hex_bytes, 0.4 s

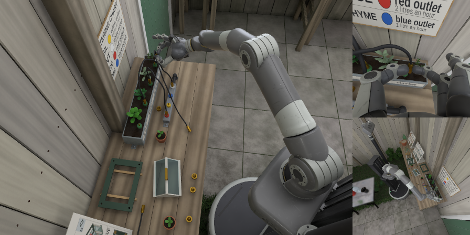R -132 988 932, -89 44 13, 10 -9 99, 6, tips 0 -17 158, 30 95 176, 0 12 160, -30 94 176. Base. Camera 1150, -3 87 50, 100 3 0

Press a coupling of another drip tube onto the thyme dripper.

87977E8598468768DDFFF8007F380C80080080080080D80C80080D802800800800
